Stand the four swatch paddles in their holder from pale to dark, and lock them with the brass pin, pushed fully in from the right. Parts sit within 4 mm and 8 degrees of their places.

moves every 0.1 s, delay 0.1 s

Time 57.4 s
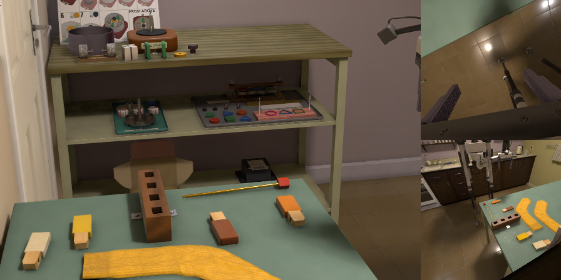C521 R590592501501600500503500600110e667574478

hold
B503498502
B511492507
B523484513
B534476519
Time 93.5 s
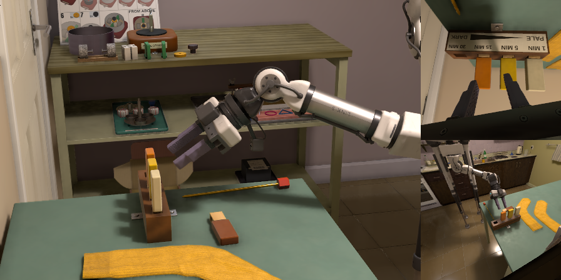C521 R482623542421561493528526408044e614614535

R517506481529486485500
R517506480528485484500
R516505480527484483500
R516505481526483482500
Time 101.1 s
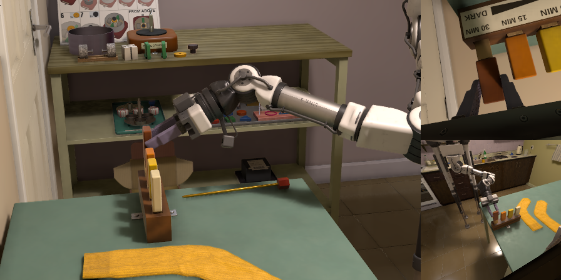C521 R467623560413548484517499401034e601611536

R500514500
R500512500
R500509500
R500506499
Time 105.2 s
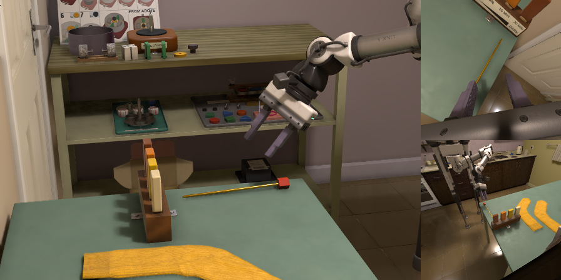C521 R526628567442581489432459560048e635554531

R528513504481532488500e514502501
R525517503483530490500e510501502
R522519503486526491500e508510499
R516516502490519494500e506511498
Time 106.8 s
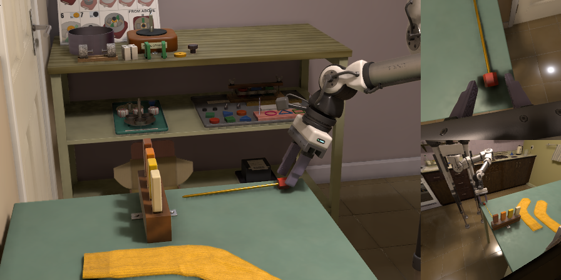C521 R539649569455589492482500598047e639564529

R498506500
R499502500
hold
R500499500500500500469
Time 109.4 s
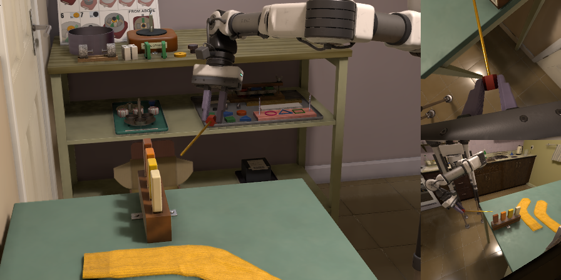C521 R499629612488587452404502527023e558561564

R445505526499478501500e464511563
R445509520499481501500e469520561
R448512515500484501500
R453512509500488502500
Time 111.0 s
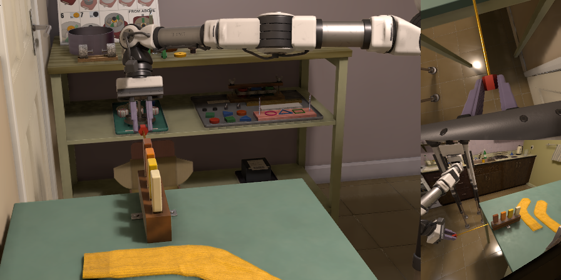C521 R459640624508586449401500485023e538579619

R497511492
R498508492
R499505492
R500502493
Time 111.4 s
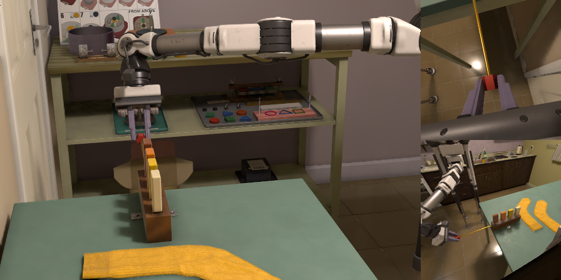C521 R458644621508586449401500485023e538581620

R501500494
R501499494500500499500
R501500493
R502501492
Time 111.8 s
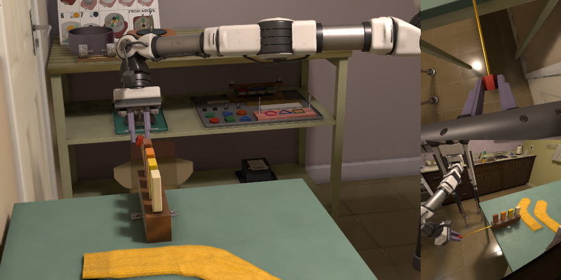C521 R458644618508586449401500485023e538581618

R502501490
hold
hold
hold
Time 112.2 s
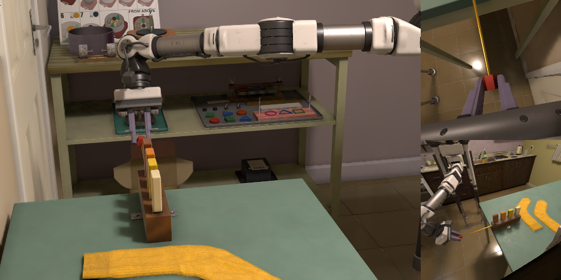C521 R458644618508586450401501485023e537581616

R501500488
R502499483
R504499473
R505500462
R506501455
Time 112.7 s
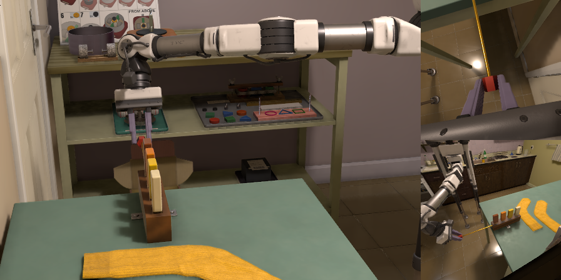C521 R459644615508587451401501486024e538580611

R507500454
R508500458
R505500474
R502500489
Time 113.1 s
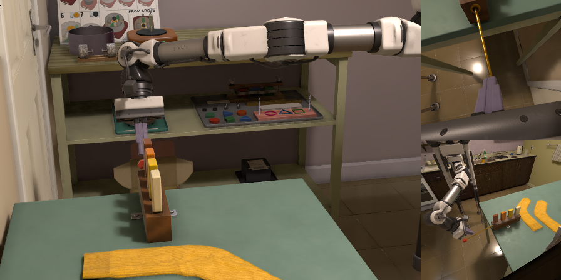C521 R461644599509586450401501484000e540577596

R500500498
R500500500
R500500499
hold
R501500498 B500499501
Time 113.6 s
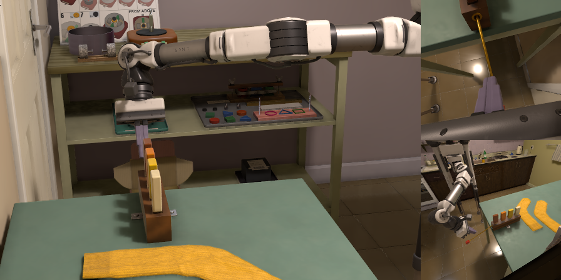C521 R462644594509586449401501485000e541577594

R501500498 B501497501
R501500497 B501496500
R501500497 B501496499
R502500496 B500496500
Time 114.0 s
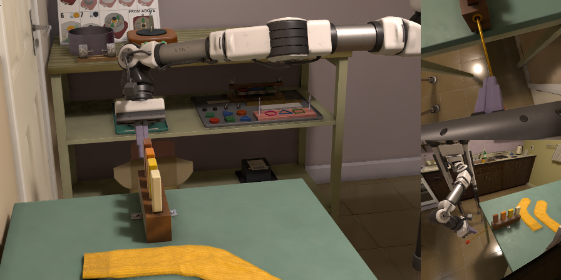C521 R462644594509586449401501485000e541577594

R502499494 B501495500
R502500494 B501494500
R502500494 B501493500
R503501493 B501493500
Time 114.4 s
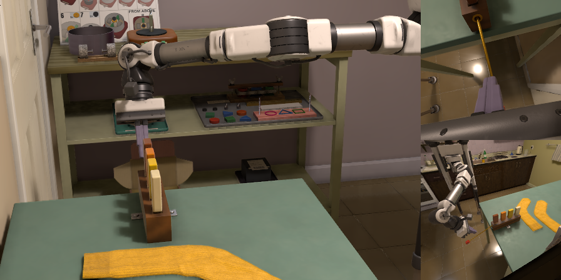C521 R462644594509586449401501485000e540576594

R503499492 B502492500
R503500492 B502491500
R503501491 B502491500
R504500491 B502490500
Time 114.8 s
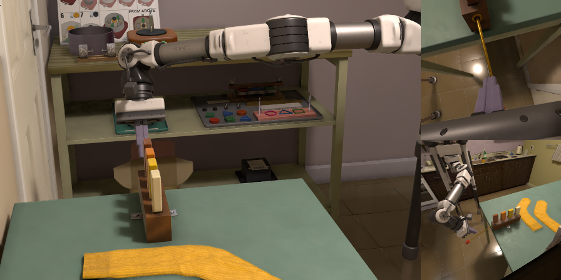C521 R462644594509586449401501485000e540576594

R504499489 B502489500
R503500489 B502489500
R504501490 B502489500
R505500488 B502488500
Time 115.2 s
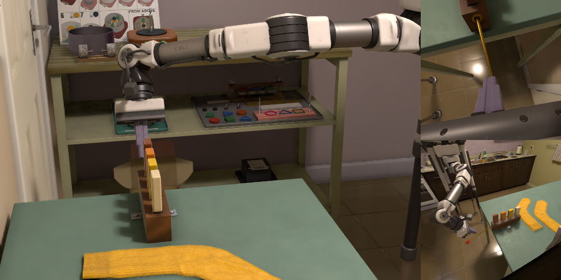C521 R462644594509586449401501485000e540575595

R505500487 B502487501
R504500488 B502486500
R504500487 B502486500
R505499486 B503486500
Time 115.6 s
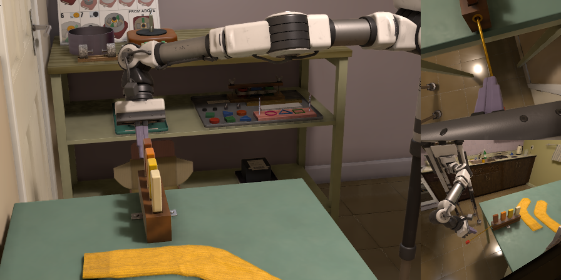C521 R462644594509586449401501484000e541574595

R506499485 B503486500
R505500486 B503485500
R505501486 B503484500
R506500485 B503484500
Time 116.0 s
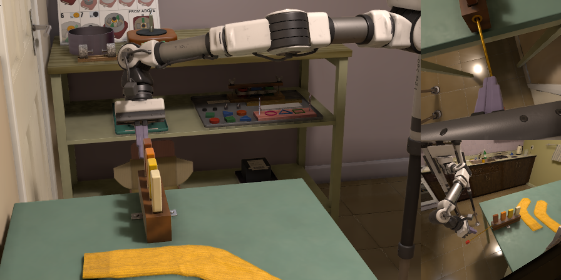C521 R462644594509586449401501485000e541573597

R506500484 B503484500
R506500484 B503484500
R506500485 B503483500
R506500484 B503483500
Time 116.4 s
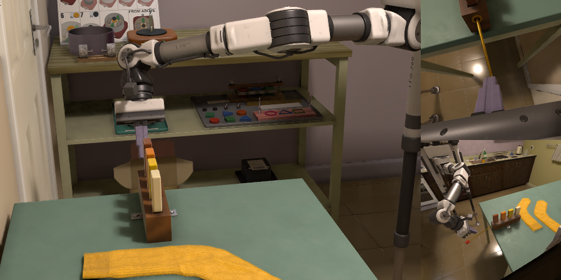C521 R462644594509586450401501485000e541572598

R506500483 B503483500
R506500483 B503483500
R506500484 B503482501
R506499483 B503482501
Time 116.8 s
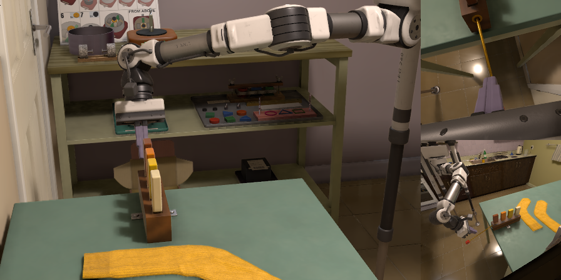C521 R462644594509586450401501484000e542572601

R506499483 B503482500
R506500483 B503483500
R506501483 B503483500
R506500482 B503482500
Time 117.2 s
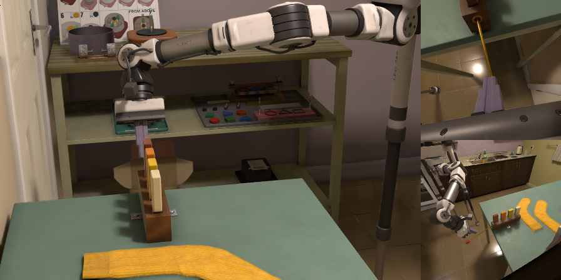C521 R462644594509586450401501484000e542571604

R506500483 B503482500
R506500484 B504482500
R507500483 B504482500
R507500483 B503482500
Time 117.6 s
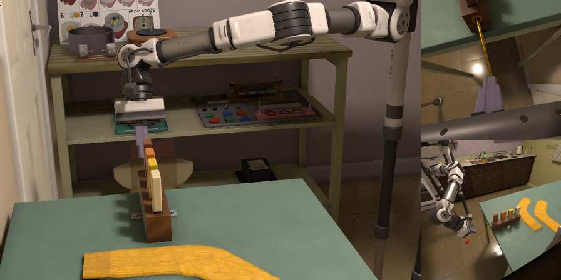C521 R462644594509586450401501484000e543570608

R506500483 B503483500
R506500484 B503483500
R506500483 B503483500
R506500484 B503483500
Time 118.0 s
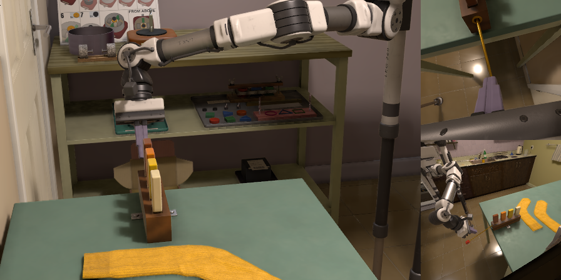C521 R462644593509586450401501484000e543570612

R506499485 B503484500
R506500484 B503484500
R506501484500500501500 B503484500
R505500486 B503484500
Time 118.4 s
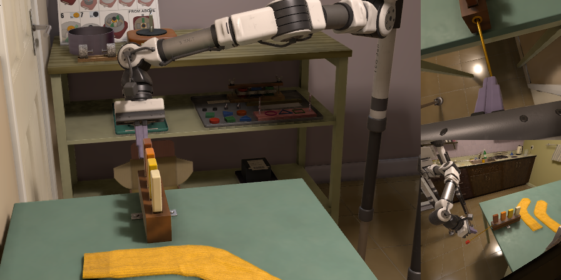C521 R462644593509586450401502484000e544570615

R505499486 B503485500
R505500486 B502486500
R505500486 B502486500
R505500487 B502486500
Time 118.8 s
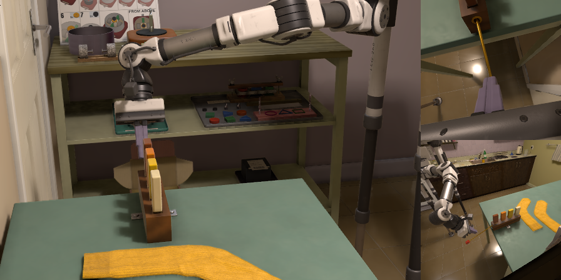C521 R462644593509586450401501484000e544569619

R505500487 B503487501
R504500488 B503487501
R504500488 B502488500
R504500489 B502488500
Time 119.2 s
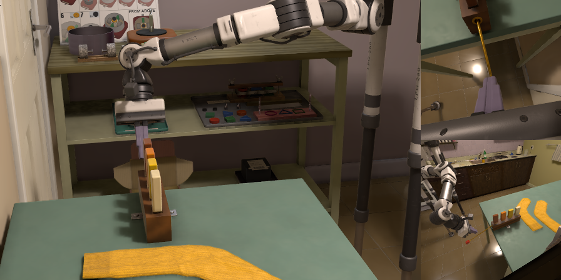C521 R462644593509586450401501484000e544569623

R505500489 B502489500
R504500490 B502489500
R503501491 B502490500
R503500491 B502491500
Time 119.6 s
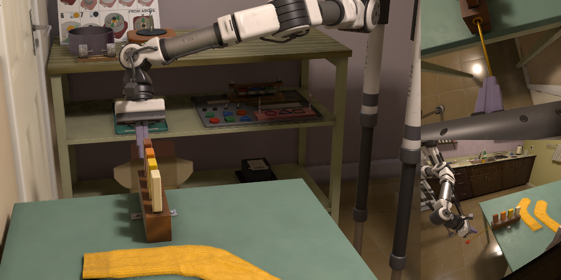C521 R462644593509586450401501484000e544570626

R503500491 B501491500
R503500492 B501492500
R503500493 B501493500
R503500494 B501494500
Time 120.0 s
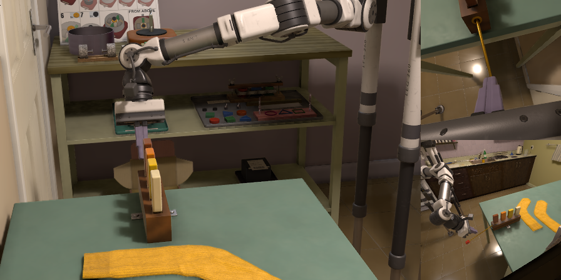C521 R462644593509586450401501484000e544570629

R502500494 B501494500
R502500495 B501494500
R501500496 B501495500
R501500497 B501496500
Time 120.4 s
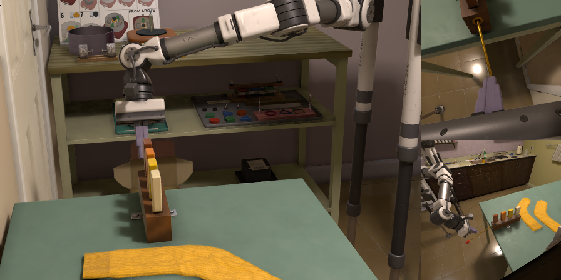C521 R462644593509586450401501484000e544570631

R501500497 B501497500
R501500498
B500499500
R500500499
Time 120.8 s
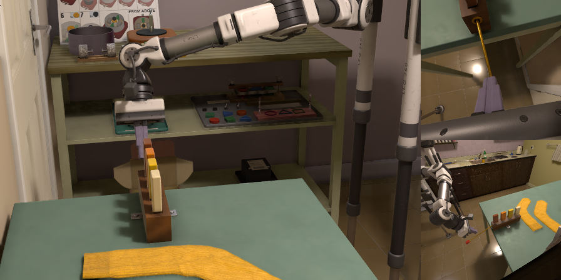C521 R462644593509586450401501484000e544570632

R500500499
hold
hold
R500500502497500500540
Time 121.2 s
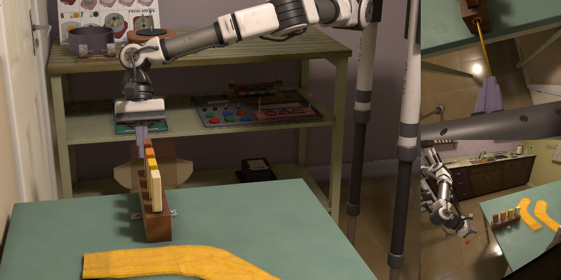C521 R462644593509586450401501484000e544570632

R499500504493500499540
R498501508488500497540
R498502511482500496540
R498505514478500496534
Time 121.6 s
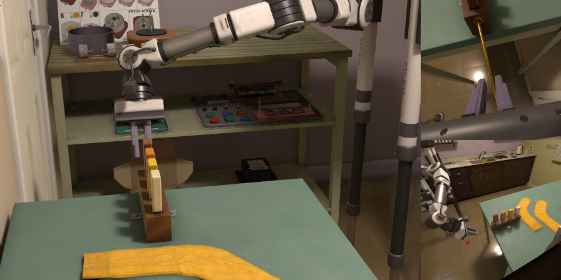C521 R462645595511579439401501484023e542569633

R498508515476500496500
R498512515476500495500
R497513515476500495500
R497513515475500495500e477532523
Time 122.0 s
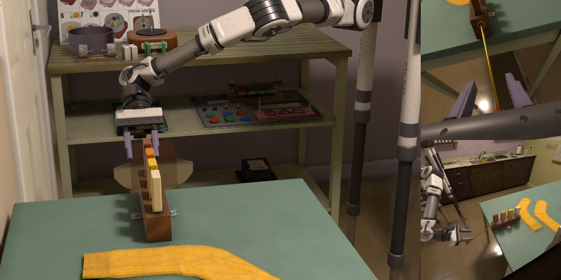C521 R461648601514553416401501484050e533572641

R498513515476500495500
R498515515477500496500
R498513513479500496500
R499512510485500497500
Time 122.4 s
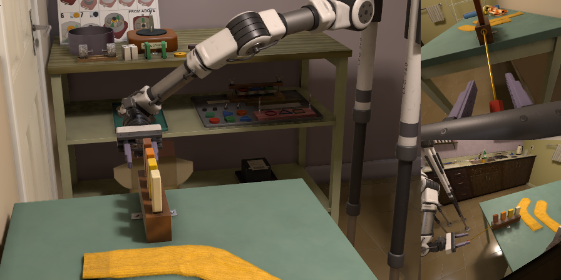C521 R460654608515520403401501485050e523585652

R499510506491500498500
R500507503495500499500
R500504501
R500502500
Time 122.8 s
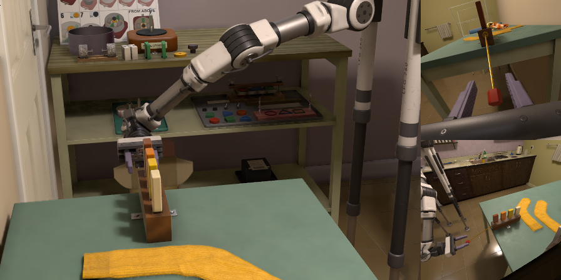C521 R459657610516507402401501484050e520595660

hold
hold
hold
R501505494
R502510488
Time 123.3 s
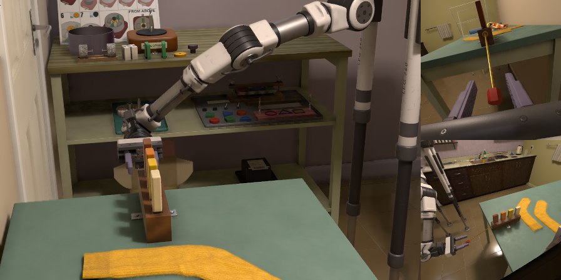C521 R459658610515507401401501485050e519595660

R504514482
R504515479e507515496
R504513479e509516494
R503509481501500500481e508514493
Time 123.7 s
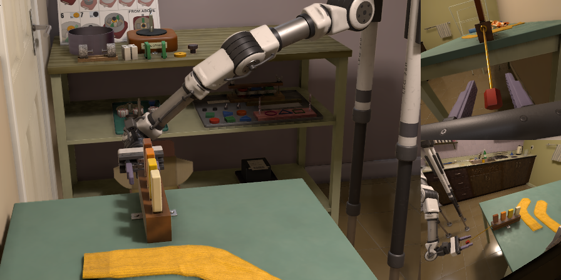C521 R460662605516507401401501484050e521600660

R503504485
R502501491
R501501496
R500500498
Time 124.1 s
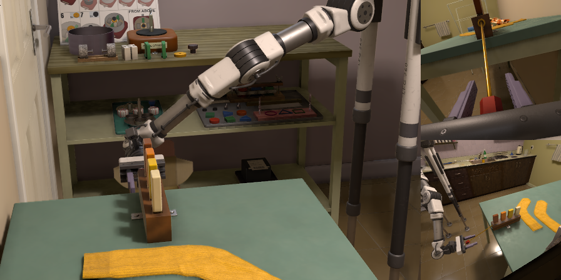C521 R462665597516508402401501484043e523604657

hold
R500500500500500500469
hold
hold
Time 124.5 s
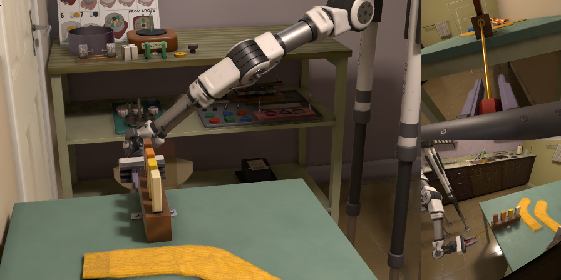C521 R462665597516508402401501484024e523604657

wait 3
R500496501
R499490502
R499481504
R499475505
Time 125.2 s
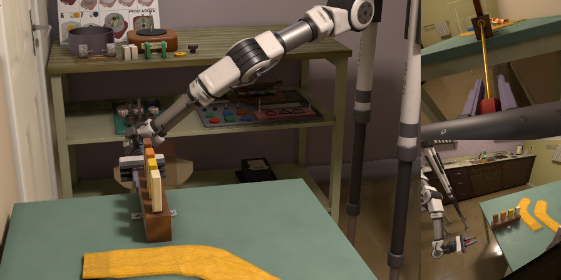C521 R462664597516509402401502485023e523602656

R499471505499500500500
R500470503
R500470501
R500471500
